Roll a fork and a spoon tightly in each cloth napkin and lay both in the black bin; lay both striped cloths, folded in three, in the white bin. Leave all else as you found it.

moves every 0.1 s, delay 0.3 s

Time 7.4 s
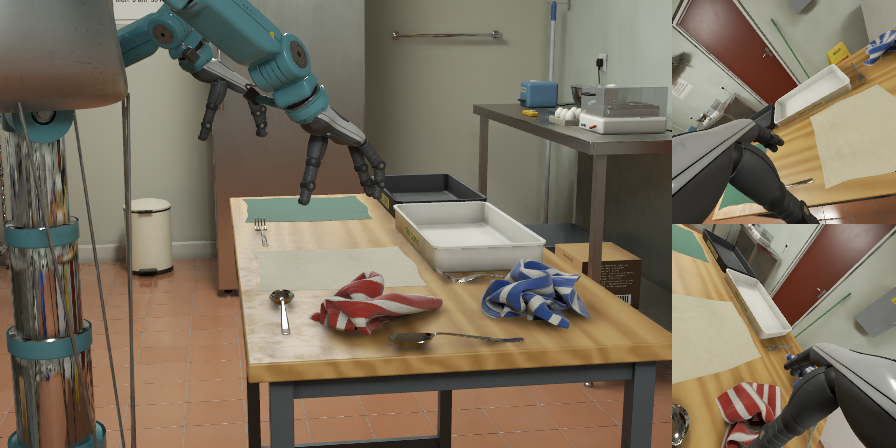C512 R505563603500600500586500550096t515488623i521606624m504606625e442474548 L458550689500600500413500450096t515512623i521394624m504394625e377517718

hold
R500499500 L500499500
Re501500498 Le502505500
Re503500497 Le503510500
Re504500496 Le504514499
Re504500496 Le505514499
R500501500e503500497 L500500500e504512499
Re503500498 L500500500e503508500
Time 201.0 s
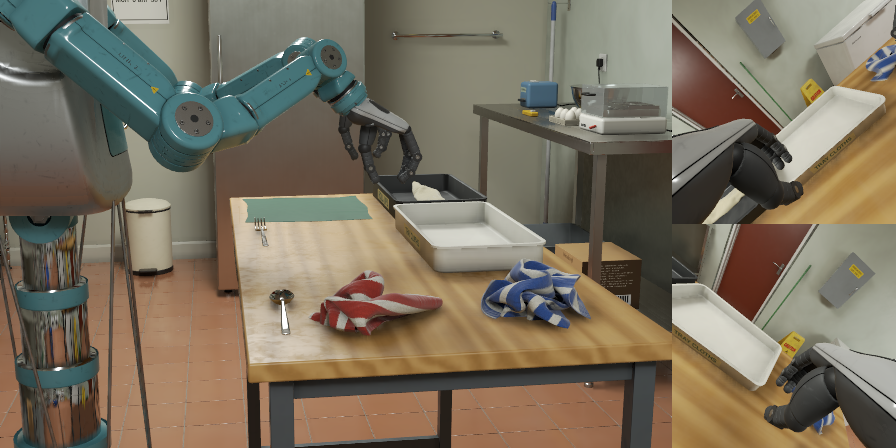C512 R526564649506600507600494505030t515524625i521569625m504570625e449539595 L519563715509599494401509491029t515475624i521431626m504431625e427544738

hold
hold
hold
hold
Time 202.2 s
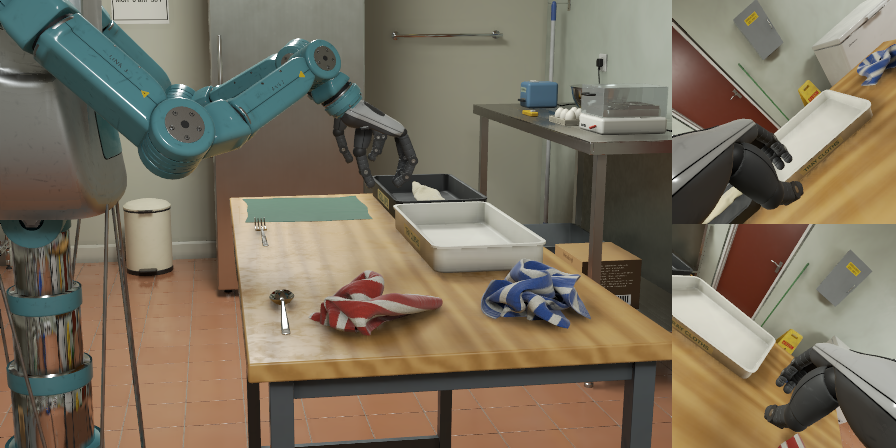C512 R521564639505600506600494506026t515527624i521567625m504568625e445542586 L513564713509599494401508491027t515475624i521433626m504431625e422547738

R466508463498498502500 L459512519501499503500t499500500i500499500m500501500
R466511463i500501500 L459514519501500503500t500502501
R466514464499499501500 L460516518502500502500
R468519466498499502500 L462520517502499502500m500499500
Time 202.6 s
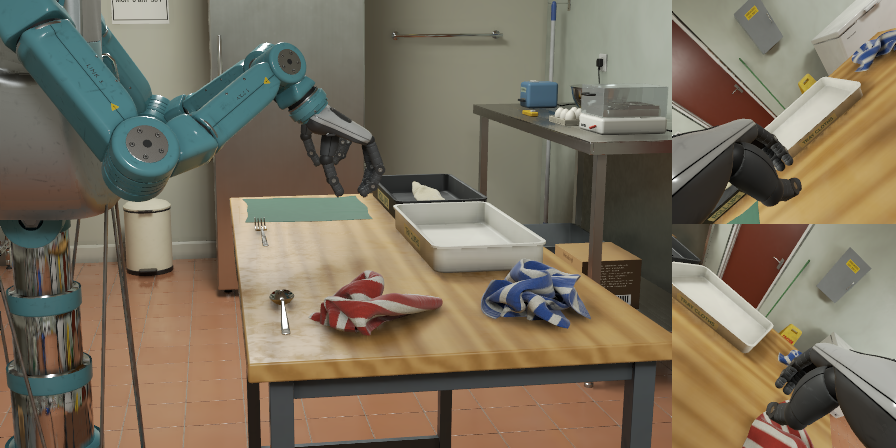C512 R506566624504600504600496508023t515528624i521566625m504567625e434546571 L496568721506600496401506490017t516469623i521438624m504435625e408552746

R471523469498499502500 L465523515501499503500
R475527473e468493470 L469525513
R479529477499499501500e472493476 L473526511501500502500
R485530482499498501500 L478527508
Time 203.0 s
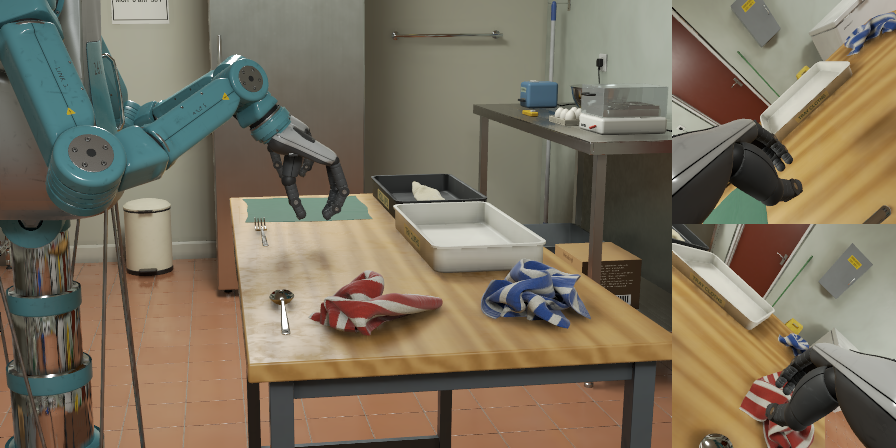C512 R493574610502600502600498509024t515527624i521566625m504566625e419547556 L480576729503600498401503489024t515473625i521434625m504434625e391554752

R489531487499499501500 L483527506501499502500
R493528492499499501500 L489525504
R495523495 L493521502
R498516497 L495515501
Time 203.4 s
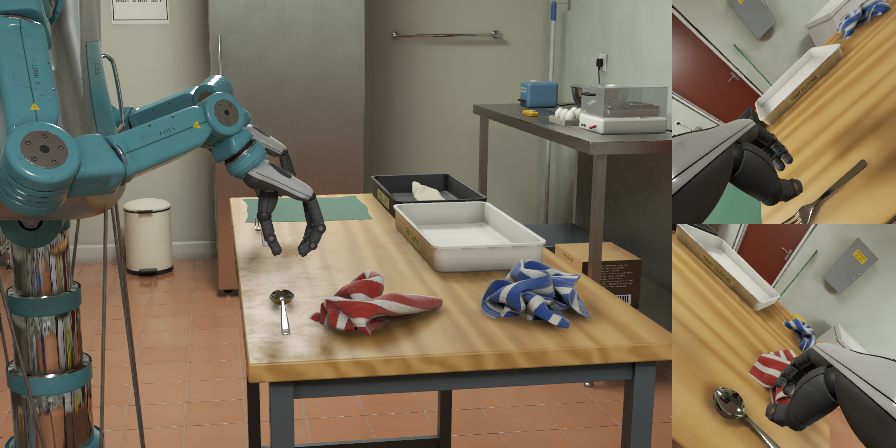C512 R485586602501600501599499511024t515527624i521566625m504566625e408545548 L470587733501600499401501489024t515473625i521434625m504433625e378555754

R499511498 L497509500501500501500
R500505499499500500500 L499504500
hold
hold
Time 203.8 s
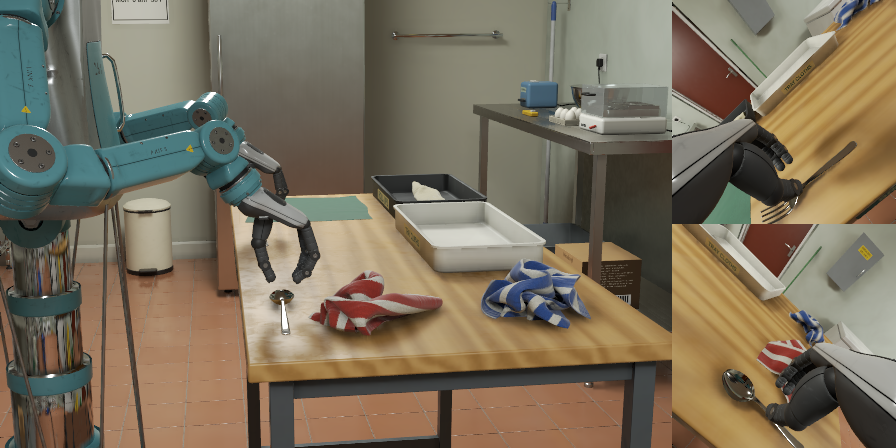C512 R484594601500600501599500512024t515527624i521566625m504566625e405546548 L468594733500600500401500488024t515473625i521434625m504433625e375555753

hold
R500504500t500502500i500499500m500498500 L500505500t500496500i500502500m500502500
R500508500t500504500i500497500m500496500 L500509500t500496499i500501500m500501500
R499511500500501501500 L500512500t500493498i500504499m500502499
R499511500t499500500i500501500m500501500 L500513500t500499500i500501500m500501500
